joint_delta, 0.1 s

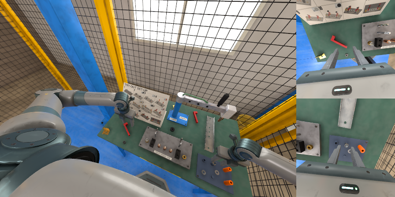R joints 50 61 -86 122 56 -74 66, 416 -320 943, 0 0 -100, -1 -100 0, 42. L joints 46 62 -72 132 60 -87 68, 402 304 1013, 1 0 -100, 0 -100 0, 60. Torso joints 939. Base. Camera 128 30 1667, 63 26 -73, 39 -92 0

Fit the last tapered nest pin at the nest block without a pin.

R497505500494498507492501 B500500500
